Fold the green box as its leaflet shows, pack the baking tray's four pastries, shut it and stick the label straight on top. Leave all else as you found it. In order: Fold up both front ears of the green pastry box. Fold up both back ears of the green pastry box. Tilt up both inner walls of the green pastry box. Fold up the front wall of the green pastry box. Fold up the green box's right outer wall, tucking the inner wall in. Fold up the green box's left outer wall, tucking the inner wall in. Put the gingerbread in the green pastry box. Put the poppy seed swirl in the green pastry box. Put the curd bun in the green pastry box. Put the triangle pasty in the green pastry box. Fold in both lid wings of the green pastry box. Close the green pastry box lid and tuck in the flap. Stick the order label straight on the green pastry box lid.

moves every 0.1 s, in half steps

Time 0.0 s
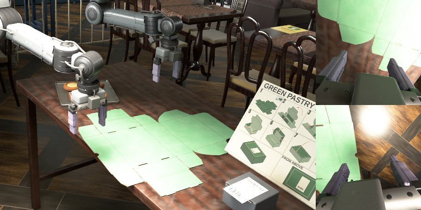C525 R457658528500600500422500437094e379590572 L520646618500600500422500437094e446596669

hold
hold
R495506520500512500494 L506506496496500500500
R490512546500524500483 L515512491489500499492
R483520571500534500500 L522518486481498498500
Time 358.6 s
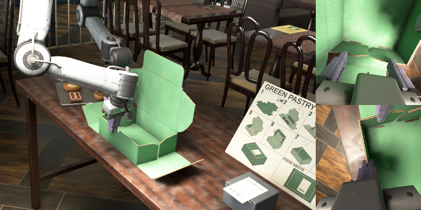C525 R474678562484597521579500562003e419598514 L477673594501600500422501438093e434601671

hold
R498500499500500500500
hold
hold
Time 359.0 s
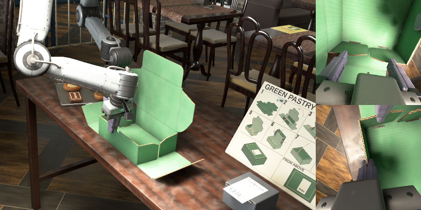C525 R473678562484597521578500562003e419598514 L476673593501600500422501438093e433601671

hold
hold
R498500499500500500500
hold
hold
hold
R498500499
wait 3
R498500499500500500521
hold
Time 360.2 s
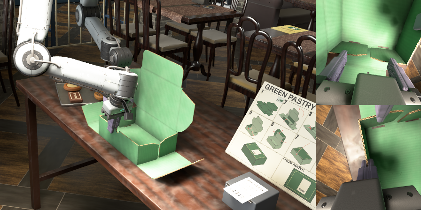C525 R473678562484597521578499563003e419597514 L476673593500600500422500438093e433601671

hold
hold
hold
hold
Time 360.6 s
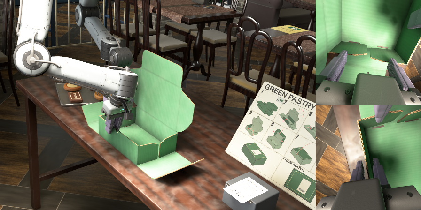C525 R473678562484597521578499562024e419597514 L476673593500600499421500438094e432601671

R496500498
R498488499500502500500e508498493
R503472499500504500500e520496481
R516454490499510502500e552482440
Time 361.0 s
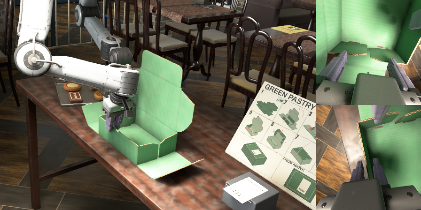C525 R474675562485597521579499561024e420597511 L476673593500600499421499438094e432601671

R528444478498520504495e580462407
R549462456497534505500e577454410
R568488443499548506500e563456430
R579500437499552506500e556458444
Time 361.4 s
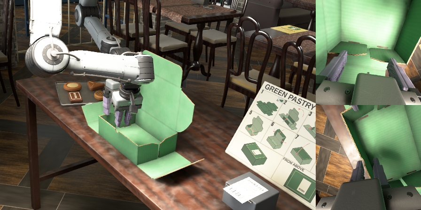C525 R485667554488596523592502539021e436588493 L476673593500600499421499438094e432601671

R582502436499552506491e552458454
R582502436499552506500e550458459
R583500435500552504500e540470474
R583500435498554504500
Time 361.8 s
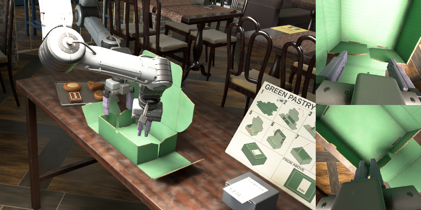C525 R504667539493596527600507500012e447580485 L476673593500600499421499438094e432601671

R579502437497552505496
R581502438497552505500
R582502436498552504494
R580504436498552504500
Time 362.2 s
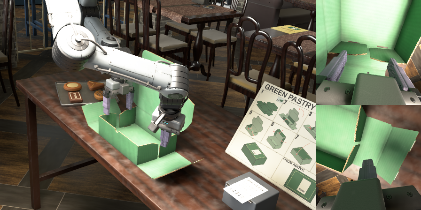C525 R523667525501596527591511460000e455579487 L476673593500600499421499438094e432601671

R580504436497552505500
R579508437499550506500
R573514441499548506500
R547536460500532504500
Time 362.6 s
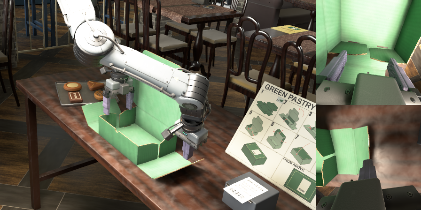C525 R540669512506597525568515428000e467576492 L476673593500600499421499438094e432601671

R519560482502512505500
R498572499504502506500
R490566513505500504500
R478560519
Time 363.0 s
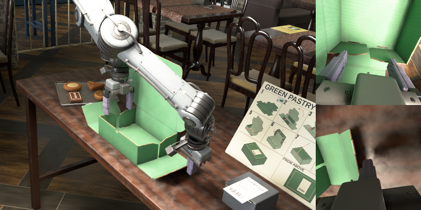C525 R543683511504596529563520425000e481574504 L476673593500600499421499438094e432601671

R475540521
R472516527500500500500
R470504528
R467498533
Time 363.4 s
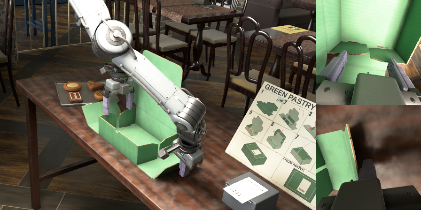C525 R537688517504596529563520425000e474579504 L476673593500600499421499438094e432601671

R465492539
R465480537
R472466531
R478458525
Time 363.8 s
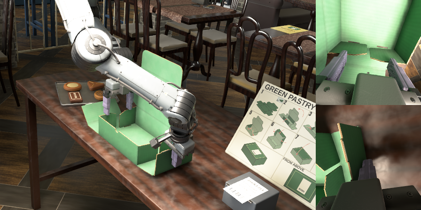C525 R531683525504596528563519425000e462583498 L476673593500600499421499438094e432601671

R475456526501498503510
R473458530502500501500e475498478
R473460530500500500527e472498479
R473464530496500498500
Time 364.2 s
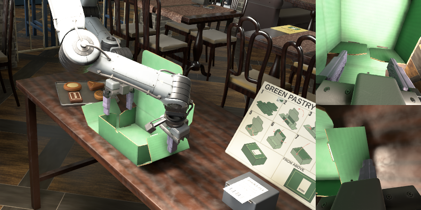C525 R526673531505596528563519425000e455583493 L476673593500600499421499438094e432601671

R475468530495502496540
R474474532494502495533
R474482532492502494539
R472494533491504491500
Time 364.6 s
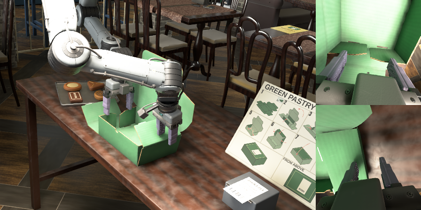C525 R521667538509597522563512423056e449584492 L476673593500600499421499438094e432601671

R469508534487504490500
R470522532488502492500
R473534530492502494482
R479544521495502496500
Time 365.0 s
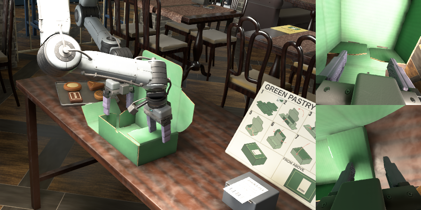C525 R516671545516598514561501421066e442587493 L476673593500600499421499438094e432601671

R487552514499500497462
R498554508503500493500
R508552502508500488460
R514550498511500485500
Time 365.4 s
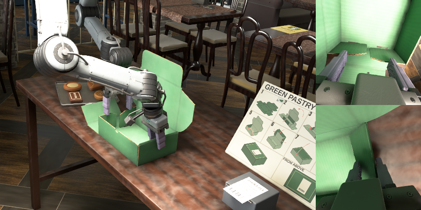C525 R516681547521596516561500421029e440588495 L476673592500600499421499438094e432601671

R512548503515500483490
R506540507511500485491
R500522504
hold
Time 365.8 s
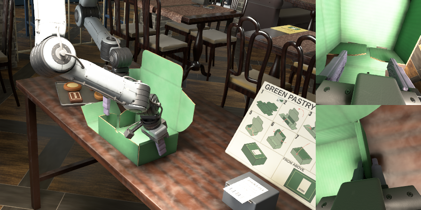C525 R519687547529593523561500421018e439589495 L476673592500600499421499438094e432601671

hold
hold
R497502503501500498493
R497506503
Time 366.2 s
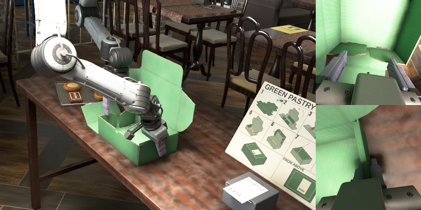C525 R519688547529593524562501421014e439589495 L476673592500600499421499438094e432601671

R496512505
R496516505
R496522505
R494526504
